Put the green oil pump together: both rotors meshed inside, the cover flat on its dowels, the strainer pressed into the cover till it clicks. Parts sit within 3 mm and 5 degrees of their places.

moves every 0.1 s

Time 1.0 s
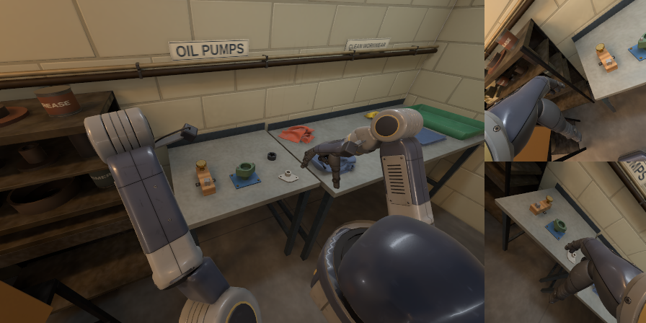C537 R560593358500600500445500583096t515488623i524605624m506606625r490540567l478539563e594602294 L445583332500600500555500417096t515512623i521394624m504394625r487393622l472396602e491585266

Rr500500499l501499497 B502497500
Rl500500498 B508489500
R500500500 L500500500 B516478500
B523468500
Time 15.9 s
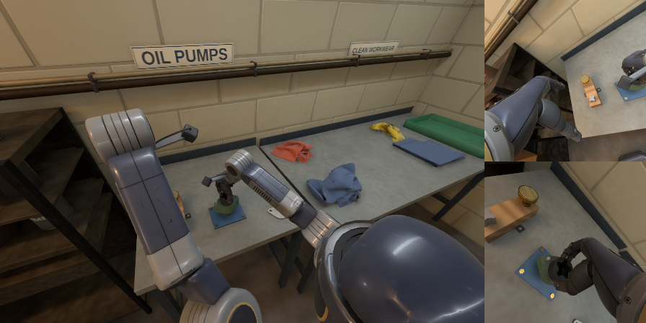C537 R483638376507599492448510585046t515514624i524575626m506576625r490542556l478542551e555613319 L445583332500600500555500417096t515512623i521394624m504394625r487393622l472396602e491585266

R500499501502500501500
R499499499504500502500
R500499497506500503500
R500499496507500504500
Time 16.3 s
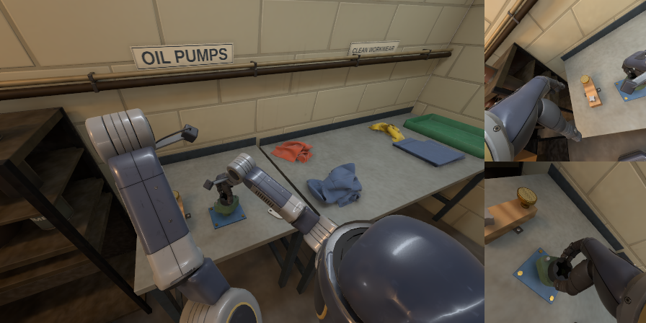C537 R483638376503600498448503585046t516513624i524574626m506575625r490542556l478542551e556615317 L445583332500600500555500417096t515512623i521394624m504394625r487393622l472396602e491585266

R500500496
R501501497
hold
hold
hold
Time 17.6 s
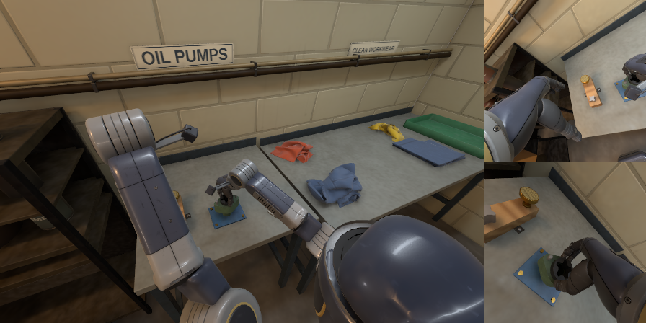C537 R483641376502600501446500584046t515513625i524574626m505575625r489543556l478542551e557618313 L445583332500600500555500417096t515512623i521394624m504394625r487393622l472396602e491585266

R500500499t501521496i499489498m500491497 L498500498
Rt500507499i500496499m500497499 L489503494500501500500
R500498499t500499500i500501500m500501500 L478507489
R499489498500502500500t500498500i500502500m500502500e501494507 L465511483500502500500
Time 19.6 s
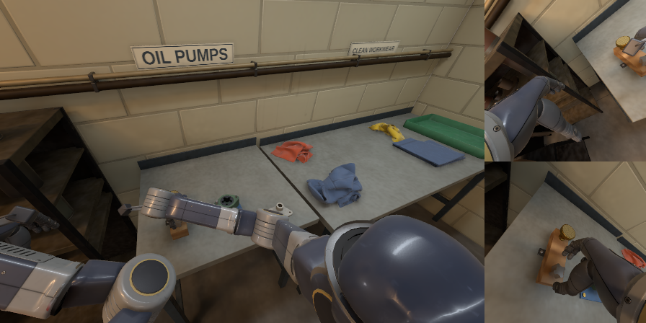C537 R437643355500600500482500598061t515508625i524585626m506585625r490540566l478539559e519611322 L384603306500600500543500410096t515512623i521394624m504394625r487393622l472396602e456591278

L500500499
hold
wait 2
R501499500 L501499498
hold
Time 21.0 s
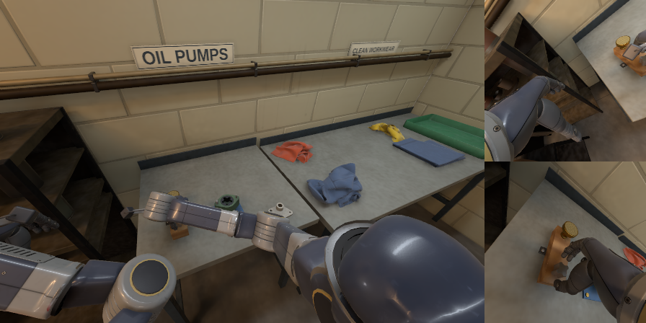C537 R438647355500600500483500599049t515514625i524578626m506578625r490540566l478539559e519613321 L384603306500600500543500410096t515512623i521394624m504394625r487393622l472396602e457591278

Rt500504500i500495500m500495500
Rt500504500i500495500m500495500
Rt500504500i500494500m500495500
Rt500504500i500494500m500495500
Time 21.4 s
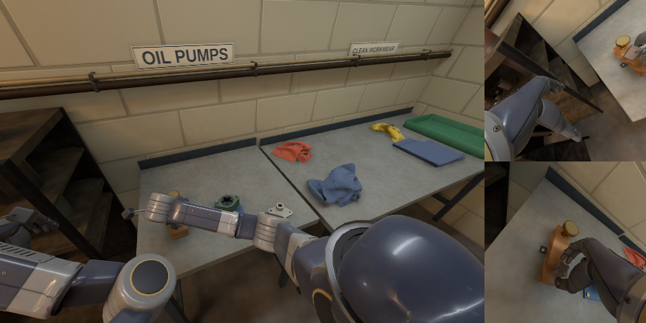C537 R438648355500600500483500599038t515519625i524571626m506572625r490540566l478539559e519613320 L384603306500600500543500410096t515512623i521394624m504394625r487393622l472396602e457591278

Rt500505500i500494500m500495500
Rt500505500i500494500m500496500
Rt500505500i500494500m500496500
Rt499505500i500494500m500495500
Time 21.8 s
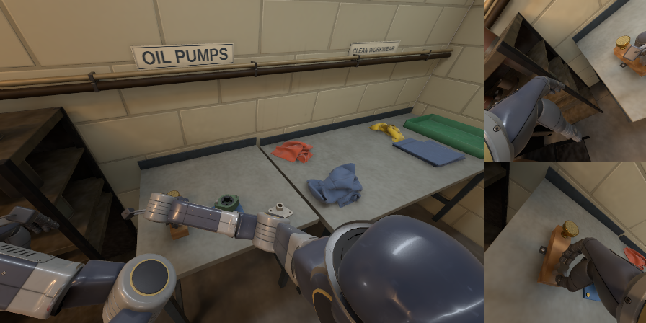C537 R438648355500600500483500599026t516524625i524565626m506566625r490540566l478539559e519613320 L384603306500600500543500410096t515512623i521394624m504394625r487393622l472396602e457591278

Rt499505500i500499500
Rt500505499m500495500
Rt500503500m501500500
Rt501507499i499494499m500497499r500500499l501500500
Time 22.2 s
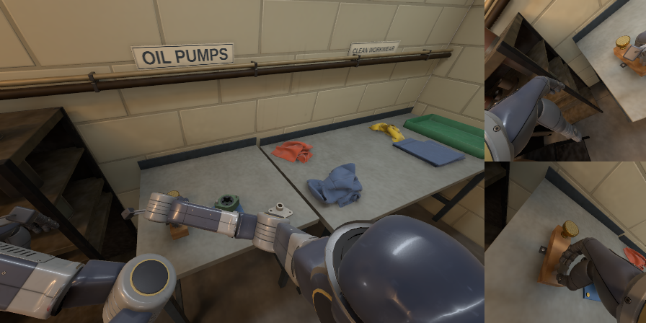C537 R438648355500600500483500599022t515527625i524564626m507564626r490540566l478539559e519613320 L384603306500600500543500410096t515512623i521394624m504394625r487393622l472396602e457591278

Rt501513497i499491498m500494498r500500497l501500498
Rt502517495i498489497m499491497
Rr500500497l501500497
Rt501518495i498489497m499491497r500500497
Rl501501498
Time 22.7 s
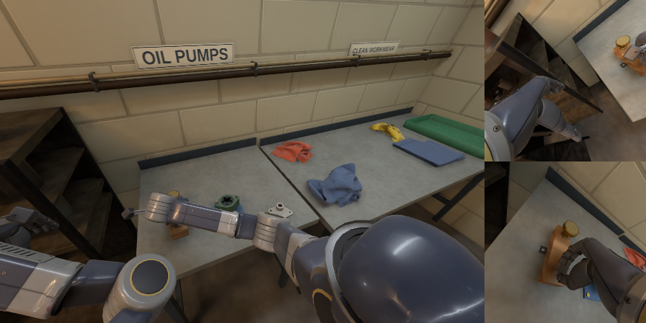C537 R438648355500600500483500599019t515529624i523562626m506563625r490540562l479539556e520613320 L384603306500600500543500410096t515512623i521394624m504394625r487393622l472396602e457591278

Rr500500497l500500498
R501494499
R501483499t502518494m500491496r500501497l500500498e498492507
R501472499500497500500
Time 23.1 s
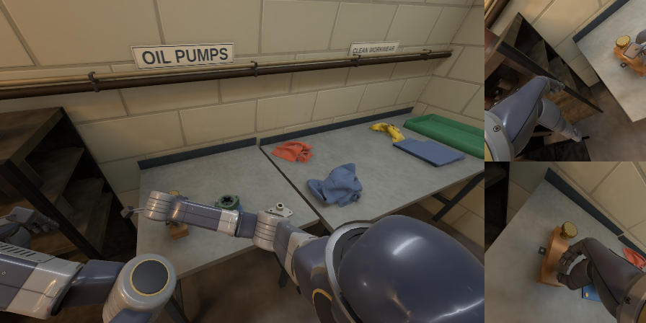C537 R438645355500600500483500599019t515528625i524562626m506563626r490540560l479539554e519612321 L384603306500600500543500410096t515512623i521394624m504394625r487393622l472396602e457591278

R501464499500493500500r500501497l500501498
R507463502500489500500 L501499499
R518467507500485500500
R527473511500482500500r500501499l500501499e531495510
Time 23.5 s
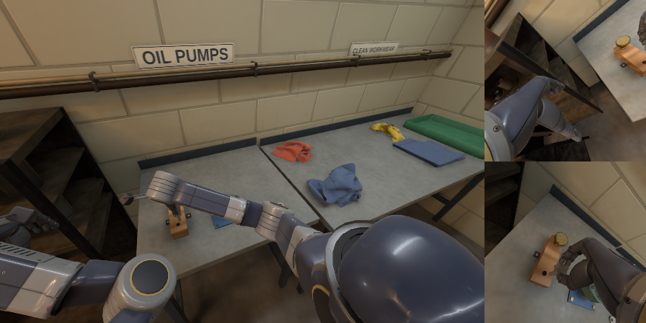C537 R442630356500600500468500595019t515528624i524562626m507562625r490541557l478540552e524608326 L384603306500600500543500410096t515512623i521394624m504394625r487393622l472396602e457591278

R531477513500482500500e534497507
R534481515500482500500e535498504
R534484515500482500500i499490497r500502499e535499501
R535486515500482500500e534499499
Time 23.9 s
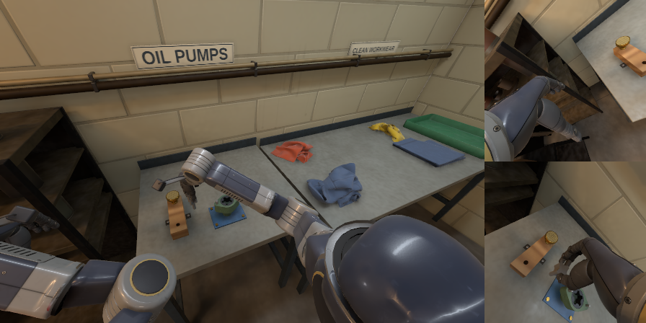C537 R456622363500600500443500582019t515528624i524562626m507562625r490542556l478541551e539607327 L384603306500600500543500410096t515512623i521394624m504394625r487393622l472396602e457591278

R536490515500482500500
R537493516500482500500
R537496516500482500500
R535502515500482500500
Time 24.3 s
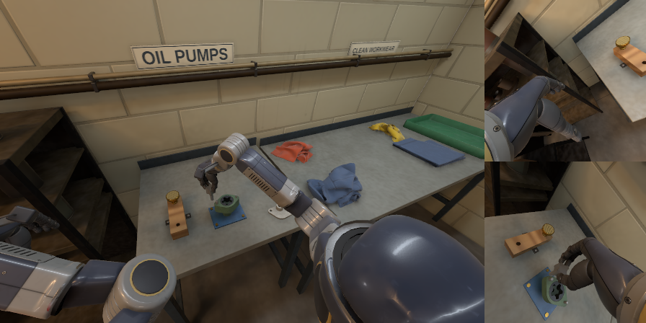C537 R472619370500600500423500563019t515528624i524561626m507562625r490543556l478541551e552608325 L384603306500600500543500410096t515512623i521394624m504394625r487393622l472396602e457591278

R533508514500482500500
R524512510500484500500
R512515505500489499500e508501496
R504512500500494499500
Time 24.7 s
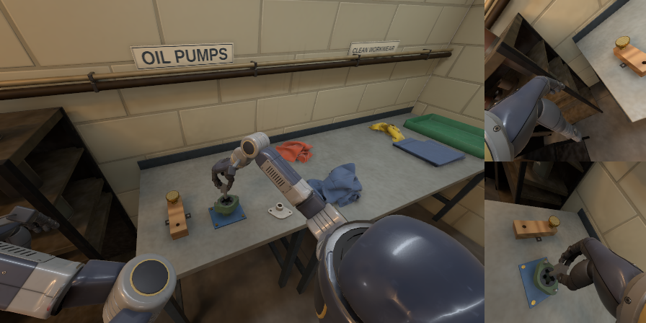C537 R482624375500600500410500544019t515528624i524561626m507562625r490543556l478541551e559609321 L384603306500600500543500410096t515512623i521394624m504394625r487393622l472396602e456591278

R500505499
R499500498500499500500
hold
hold
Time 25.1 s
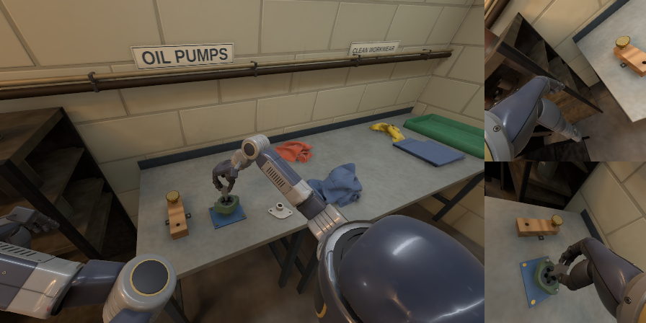C537 R483626375500600500409500542019t515528624i524561626m507562625r490543556l478541551e559609321 L384603306500600500543500410096t515512623i521394624m504394625r487393622l472396602e457591278

R500506499500502500500
R500513499500503500500
R500515498
R500512498501501501500
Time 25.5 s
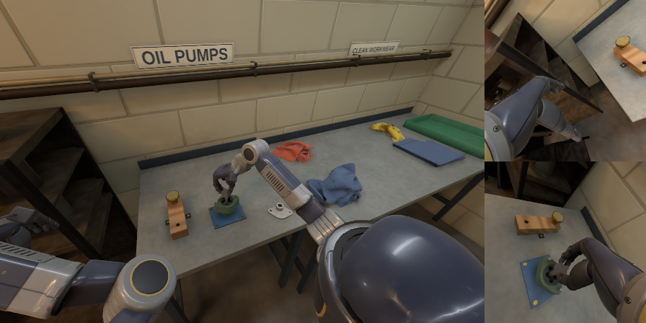C537 R483631375500600500410500544019t515528624i524561626m507562625r490543556l478541551e559612319 L384603306500600500543500410096t515512623i521394624m504394625r487393622l472396602e457591278

R500510499
R500507499
R500506498
R500504499
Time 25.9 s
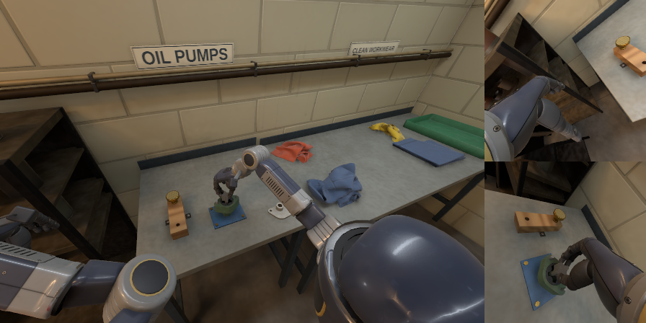C537 R483635375499600500410499544019t515528624i524561626m507562625r490543556l478541551e559614317 L384603306500600500543500410096t515512623i521394624m504394625r487393622l472396602e457591278

hold
R499499498
hold
hold
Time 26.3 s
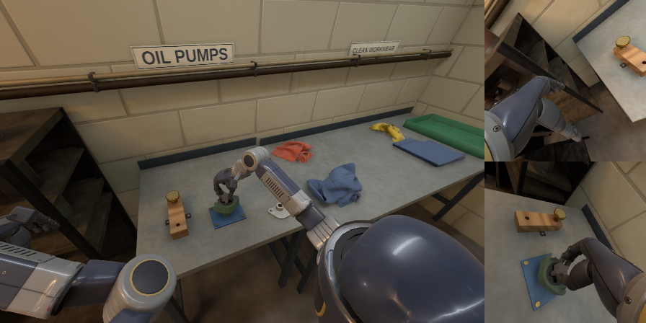C537 R482636375499600500410499545019t515528624i524561626m507562625r490543556l478541551e559615316 L384603306500600500543500410096t515512623i521394624m504394625r487393622l472396602e457591278

hold
hold
hold
R499498498
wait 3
R500502498500501500500
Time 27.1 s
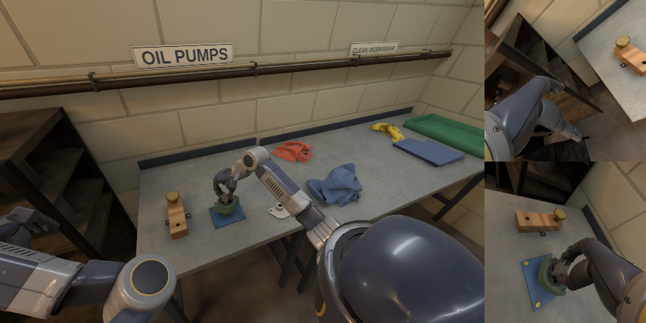C537 R482636375499600500410499544019t515528624i524561626m507562625r490543556l478541551e559615316 L384603306500600500543500410096t515512623i521394624m504394625r487393622l472396602e457591278

R500505498
R500506498
R500505499
hold
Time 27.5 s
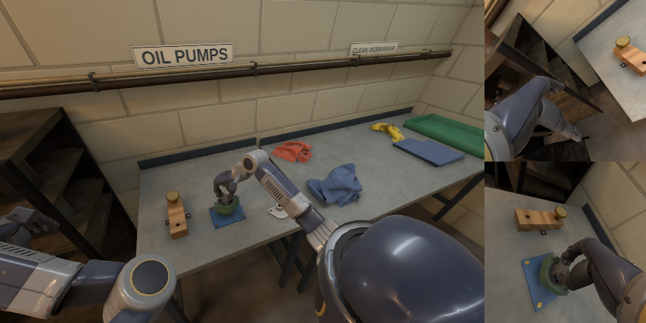C537 R482638375499600500411499545019t515528624i524561626m507562625r490543556l478541551e558616315 L384603306500600500543500410096t515512623i521394624m504394625r487393622l472396602e457591278

R499500498
hold
hold
R500501498
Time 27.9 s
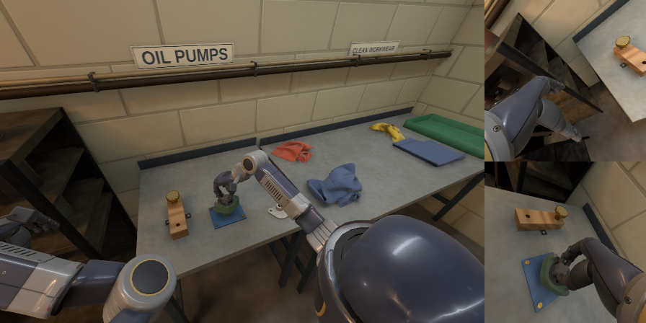C537 R482639375499600500411499545019t515528624i524561626m507562625r490543556l478541551e558616315 L384603306500600500543500410096t515512623i521394624m504394625r487393622l472396602e457591278

R500503498500499500500
R500504498t503518495
R500504498
R500502499
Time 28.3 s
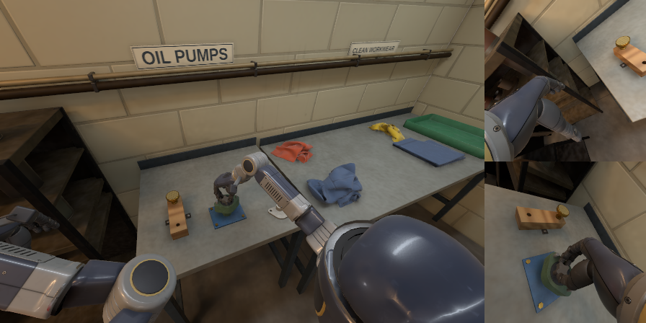C537 R482641375499600500410499544019t515528624i524562626m507562625r490543556l478541551e558617314 L384603306500600500543500410096t515512623i521394624m504394625r487393622l472396602e457591278

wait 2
R499500498t502514496i498492497m499494497
Rt501505499i499497499m500498499
Rt500499500i500501500m500501500
Rt500498500i501502500m500502500
Rt500497500i500504500m500503500
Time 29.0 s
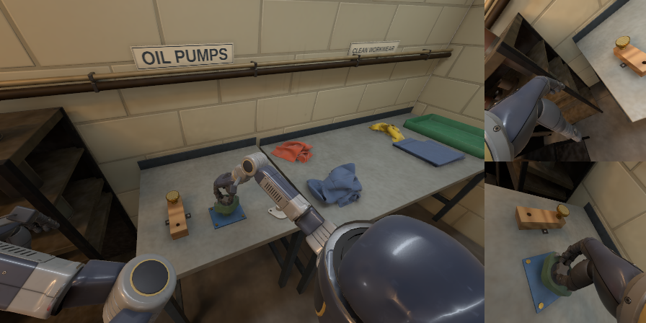C537 R482641375499600500410499544022t515526625i524563626m506564625r490543556l478541551e558617314 L384603306500600500543500410096t515512623i521394624m504394625r487393622l472396602e456591278

Rt501496500i500505500m500504500
Rt501488499i500516499m500512500r500498504l500499501
Rt501480499i500522499m500517500l501498505
Rt500480499i500523498m500514500r500498507l500499504
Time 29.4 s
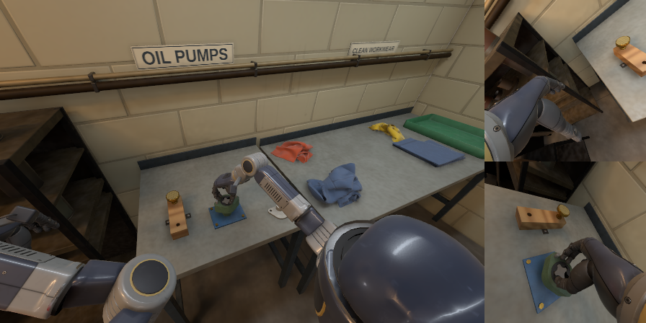C537 R482641375499600500410499544043t516517624i524577625m506575625r490541559l478540553e558617314 L384603306500600500543500410096t515512623i521394624m504394625r487393622l472396602e457591278

Rt500486500i499510499r500500504l500499503
R501498499t499497500i500499500m500503500r500500504l500500502
R501488499501503500500t500505501i500494501m500501500
R503479499501508500500t500507500l501500502
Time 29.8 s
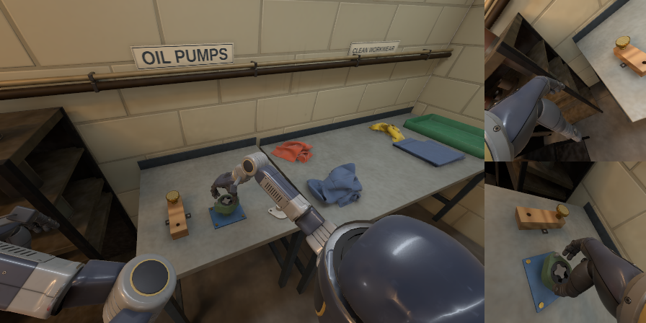C537 R482639375499600500411499546063t515506624i524584625m506583625r490541564l478539557e558617314 L384603306500600500543500410096t515512623i521394624m504394625r487393622l472396602e457591278

R517478500500511500500r500500502e509495501
R533483501500513500500t500503500l500500502e516499494
R544490503500514500500r500499501l500500502e518504486
R548498503500515500500r500499501
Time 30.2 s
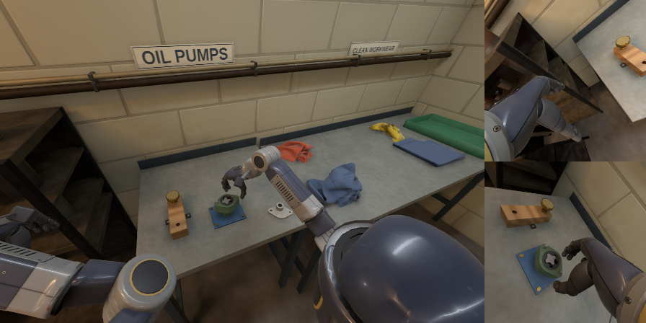C537 R495632376499600501422499562056t515511624i524582625m506583625r490541566l478539559e564617311 L384603306500600500543500410096t515512623i521394624m504394625r487393622l472396602e457591278

R549504503500515499500
R548508503500514499500
R547514503499514499500
R546518503499514500500
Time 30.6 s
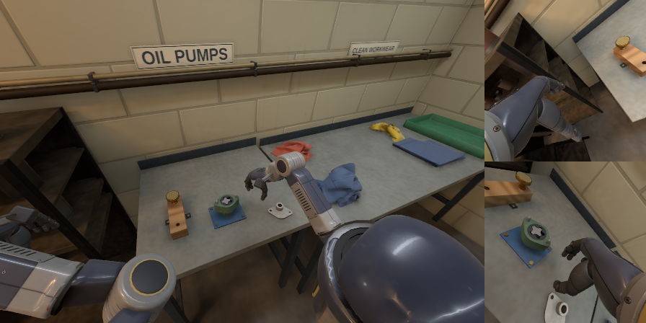C537 R516636378499600501438499578056t515511624i524582625m506583625r490540566l478539559e568622300 L384603306500600500543500410096t515512623i521394624m504394625r487393622l472396602e456591278

R545521503500514500500e504510475
R543522503500514499500
R539524502500514499500
R532525502500514499500
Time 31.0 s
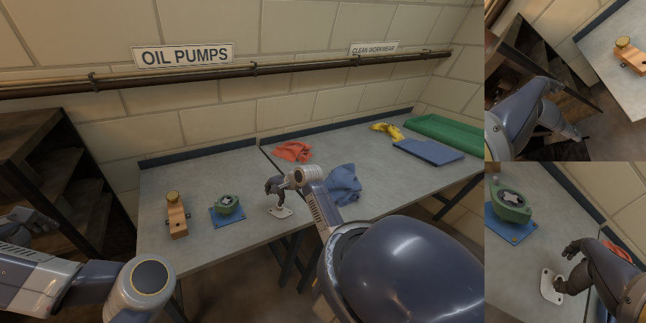C537 R535647380499600500456500590056t515511624i524582625m506583625r490540566l478539559e568627289 L384603306500600500543500410096t515512623i521394624m504394625r487393622l472396602e456591278

R519522501500511499500
R508517499500507499500
R501509498
R499502499501501500500
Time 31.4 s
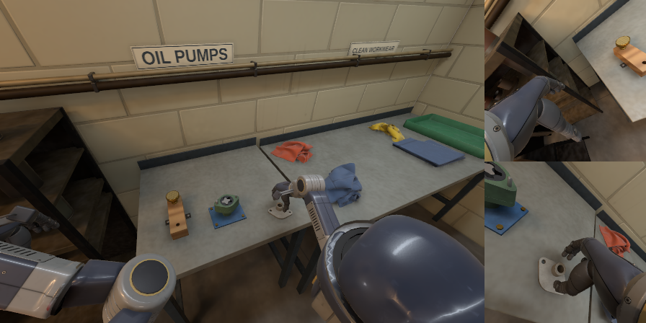C537 R541654380500600500467500594056t515511624i524582625m506583625r490540566l478539559e565630285 L384603306500600500543500410096t515512623i521394624m504394625r487393622l472396602e456591278

R500499499
hold
R500500499t500504500i500496500m500496500
R499504499t500505500i500495500m500495500
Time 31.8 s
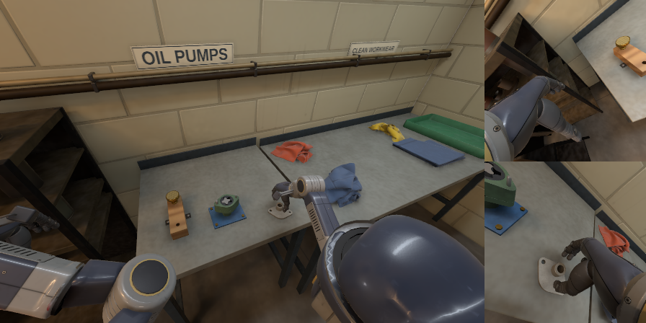C537 R541655380500600501467500594055t515512624i524582625m506582625r490540566l478539559e565630285 L384603306500600500543500410096t515512623i521394624m504394625r487393622l472396602e456591278

R499508498i500495500m500495500
R500509498500501500500t500504500i500495500m500495500
R501508499t500504500i500495500m500495500
Ri500495500m500495500
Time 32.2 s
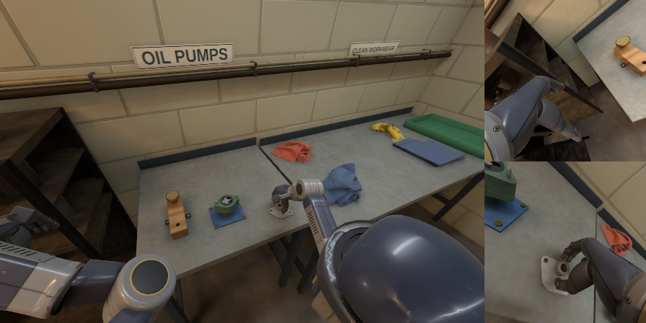C537 R541659380500600500468500595043t515517624i524575625m506575625r490540566l478539559e564631283 L384603306500600500543500410096t515512623i521394624m504394625r487393622l472396602e456591278

R500500499t500504500i500496500m500495500
Rt500504500i500496500m500495500
Ri500496500m500495500
Rt499504500i500496500m500495500
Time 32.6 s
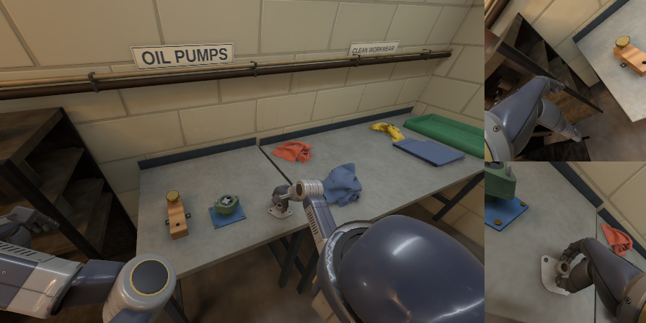C537 R541659380500600500468500595033t516522624i524570625m506569625r490540566l478539559e563631283 L384603306500600500543500410096t515512623i521394624m504394625r487393622l472396602e456591278

Rt499504500i500496500m500495500
Rt500504500i500496500m500501500
Rt500504500i500496500m500502500
Rt500499500i500495500
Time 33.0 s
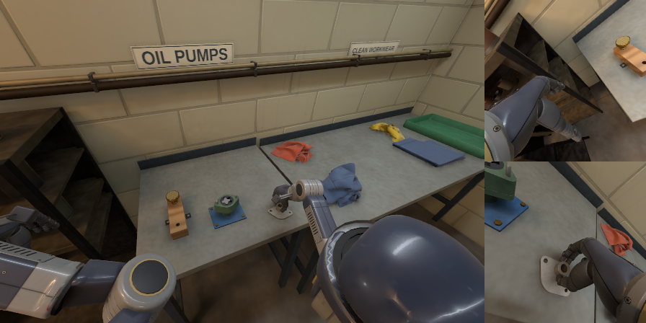C537 R541659380500600500468500595027t515525624i524566625m506568625r490540566l478539559e563631283 L384603306500600500543500410096t515512623i521394624m504394625r487393622l472396602e456591278

Rt501509498i499496499m500494498r500500499l500500499
Rt502518495i498492498m500489497r500500497l500500497
Rt502521494i498493497m499489496l501500497
R499497499500499500500i499492497m499491497r500500497
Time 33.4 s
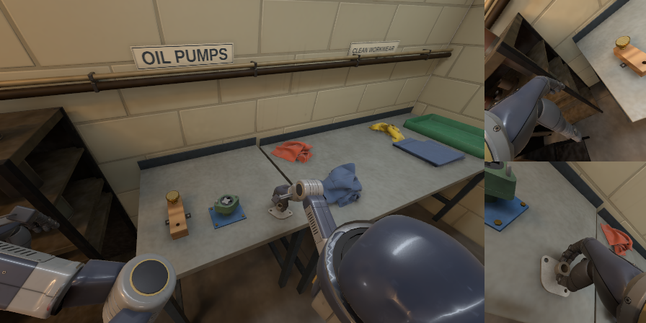C537 R541659380500600500468500595023t515526624i523564625m506565625r491540564l478539557e563631283 L384603306500600500543500410096t515512623i521394624m504394625r487393622l472396602e456591278

R498488498500497500500t501520494i499491497m499490497r500500497l501501498
R495477498500495500500l501501498
R483468498500493500500r500500497l500500498e513489518
R471464498500492500500t501520494m500489496r500500497l500500498e512486524
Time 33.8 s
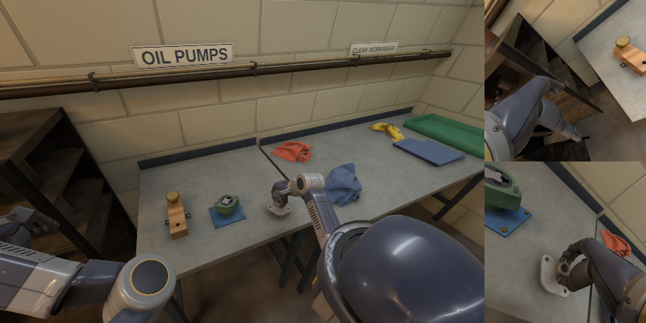C537 R537650380500600500461500592023t515527624i524564625m506565625r491540561l479540555e567628287 L384603306500600500543500410096t515512623i521394624m504394625r487393622l472396602e456591278

R464464498500491500500t501523493i498490497m500488495l500500498
R461465498500490500500t502526491i498488496m500487494r499501497l500501498
R459467498500491500500t502527490m500486494l500501498
R457469497500491500500
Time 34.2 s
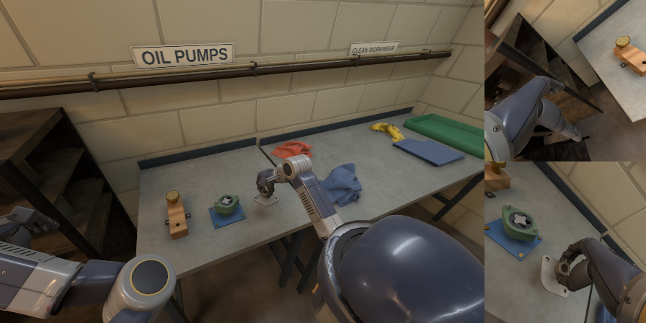C537 R521636380500600500449500586022t515527624i523564625m506565625r490541557l479541552e569622299 L384603306500600500543500410096t515512623i521394624m504394625r487393622l472396602e456591278

R454476497500491500500r500501499l500501499
R452483497500491500500e490484530
R450489497500490501500
R449493498500490501500t501526491r500502499
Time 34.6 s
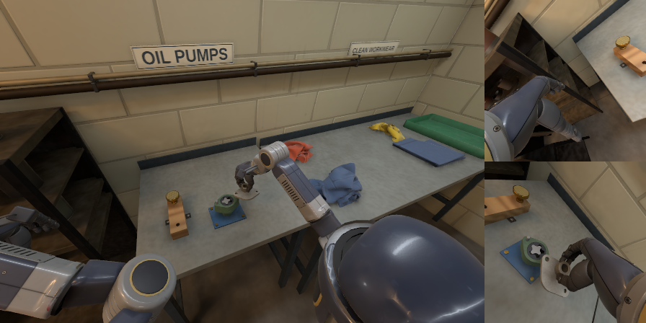C537 R500628379500600500437500577022t515528624i524564625m506565625r490541557l478542551e564616312 L384603306500600500543500410096t515512623i521394624m504394625r487393622l472396602e456591278

R452497498500491500500
R457501497500492500500
R473508497500493501500
R489513498500495501500
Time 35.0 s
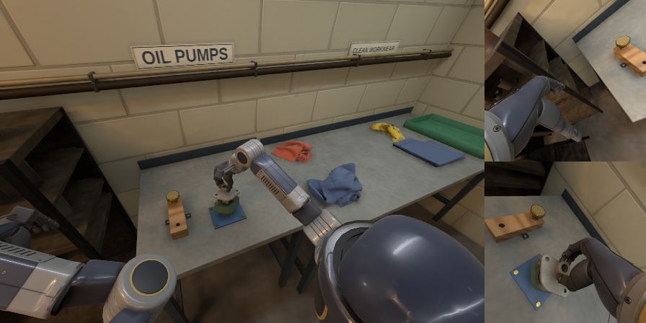C537 R482629379500600499427501569022t515527624i524564625m506565625r490543556l478542551e556613319 L384603306500600500543500410096t515512623i521394624m504394625r487393622l472396602e457591278

R498510498
hold
R500499499501500500500
hold
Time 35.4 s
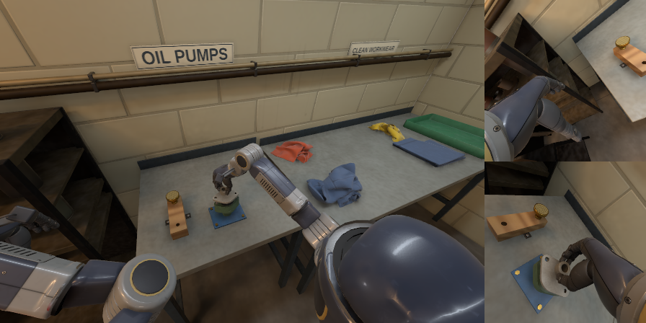C537 R481632379500600500426500567022t515527624i524564625m506565625r490543556l478542551e556614318 L384603306500600500543500410096t515512623i521394624m504394625r487393622l472396602e456591278

hold
hold
R501499499500499500500
R501499499500498500500
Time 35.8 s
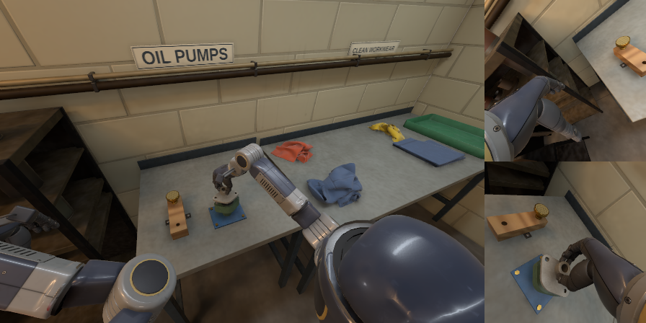C537 R481632379500600500425500567022t515527624i524564625m506565625r490543556l478542551e556614318 L384603306500600500543500410096t515512623i521394624m504394625r487393622l472396602e457591278

hold
R500499498500499500500
R500499498500498500500t500526491
hold
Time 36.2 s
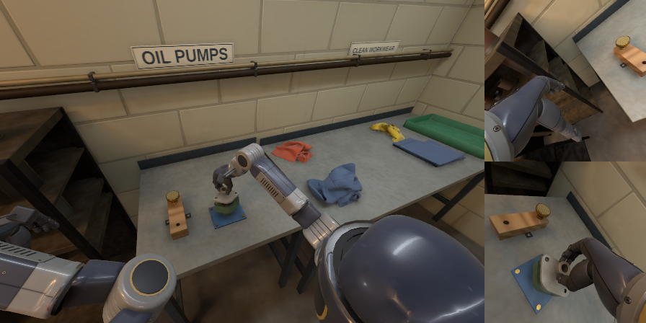C537 R481632379500600500424500565022t515527624i524564625m506565625r490543556l478542551e556614318 L384603306500600500543500410096t515512623i521394624m504394625r487393622l472396602e457591278

R500498498500499500500
R500499498500499500500
R500499499500498499500
hold
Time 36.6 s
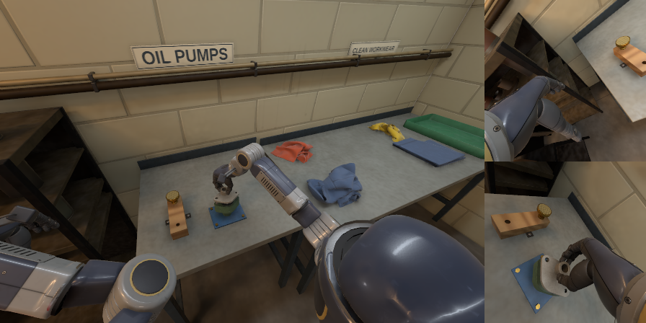C537 R482632379500600500422501563022t514527624i524563625m506565625r490543556l478542551e556614318 L384603306500600500543500410096t515512623i521394624m504394625r487393622l472396602e457591278

R499499498500499500500
R500500498500499500500
R500500498501499500500
R500500498501499500500
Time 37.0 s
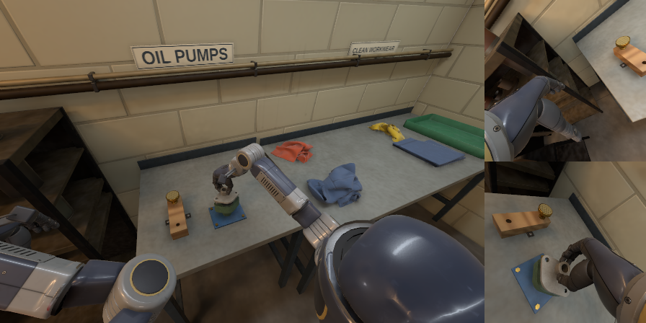C537 R481633379500600500422500562022t514527624i524563625m506565625r490543556l478542551e556614318 L384603306500600500543500410096t515512623i521394624m504394625r487393622l472396602e457591278

R500501498500499500500
R500503499e502498501
R500503499
R500501499
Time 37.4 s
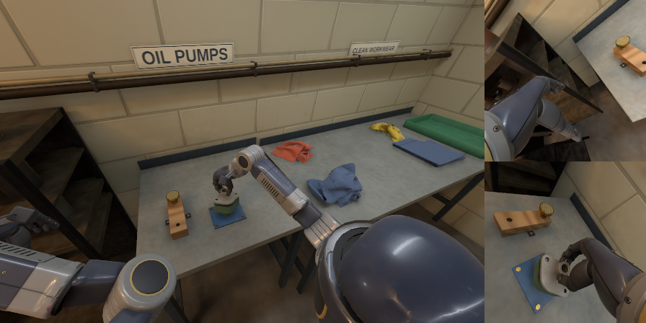C537 R482634379500600500421500561022t515527624i524563625m506565625r490543556l478542551e557614318 L384603306500600500543500410096t515512623i521394624m504394625r487393622l472396602e457591278

hold
hold
hold
R500502499
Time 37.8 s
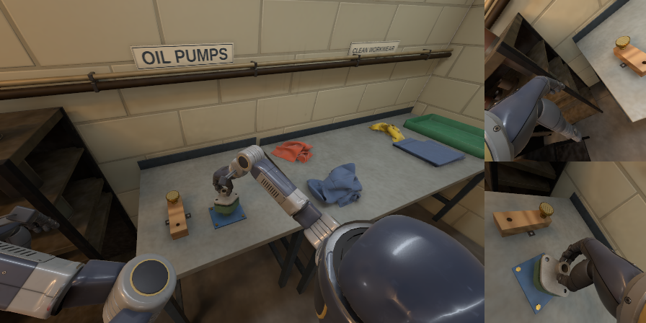C537 R481635379500600500421500562022t515527624i524563625m506565625r490543556l478542551e557614318 L384603306500600500543500410096t515512623i521394624m504394625r487393622l472396602e457591278

R500505499
R500506499
R500506499
hold
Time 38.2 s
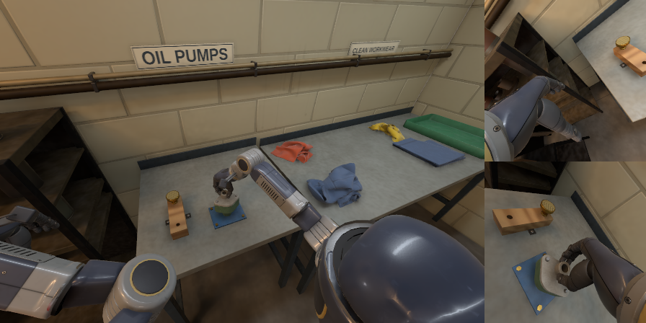C537 R481638379500600500421500562022t515527624i524563625m506565625r490543556l478542551e557615317 L384603306500600500543500410096t515512623i521394624m504394625r487393622l472396602e457591278

R500500499
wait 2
R500500499t500514496i499494498m500492497
Rt500499500i500499500m500499500
Rt500499500i500502500m500501500
Rt500498500i500503500m500503500
Rt500497500i500504500m500504500
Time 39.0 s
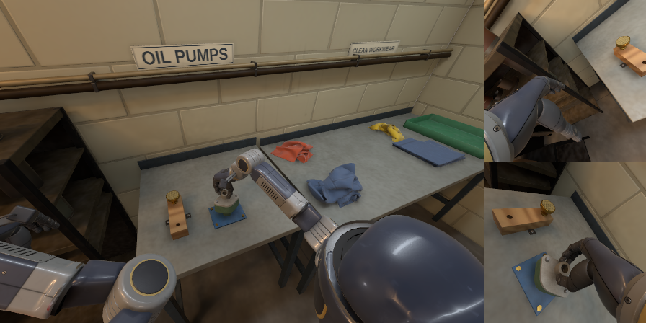C537 R482638379500600500421500561026t515525624i524565625m506567625r490543556l478542551e557615317 L384603306500600500543500410096t515512623i521394624m504394625r487393622l472396602e457591278

Rt500493500i500509500m500508500r500499502l500499501
Rt500485500i500516500m500515500r500497503l500500503
Rt500479500i500523500m500522500r500498506l500499504
Rt500482500i500519500m500519500r500499504
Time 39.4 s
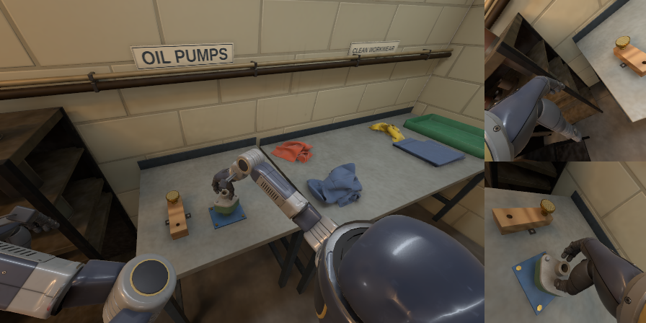C537 R482638379500600500421500561055t515511624i524582625m506582625r490540559l478541554e557615316 L384603306500600500543500410096t515512623i521394624m504394625r487393622l472396602e457591278

Rl501498505
Ri500504500r500501504l501498503
Rl501499503
R499493498r500500502l500500502
